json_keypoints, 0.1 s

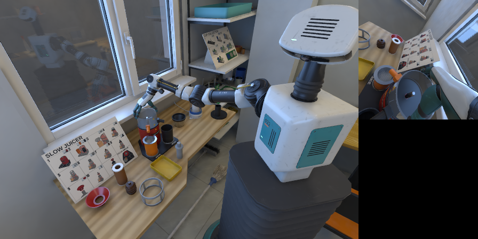R 496 -616 239, 0 3 -100, 93 38 1, 96, tips 18 -24 117, 22 119 118, 4 117 120, -12 113 119, -28 106 101. Base. Camera 423 413 884, -11 -81 -57, -98 17 -5
{"arm": {"points": [496.3, -619.8, 358.9, 442.7, -637.9, 238.2, 550.2, -594.4, 239.7], "thumb": [17.9, -23.9, 117.1], "index": [22.3, 119.0, 118.1], "middle": [4.3, 116.9, 119.7], "ring": [-12.5, 113.2, 119.0], "little": [-28.3, 106.2, 101.0]}, "base": [0.0, 0.0, 0.000]}

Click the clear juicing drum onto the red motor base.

{"arm": {"points": [497.2, -619.9, 359.0, 443.4, -637.5, 238.3, 551.1, -594.6, 239.8], "thumb": [19.8, -30.7, 112.5], "index": [21.8, 124.1, 113.1], "middle": [4.3, 123.3, 113.7], "ring": [-12.5, 120.5, 113.5], "little": [-28.8, 115.4, 93.4]}}
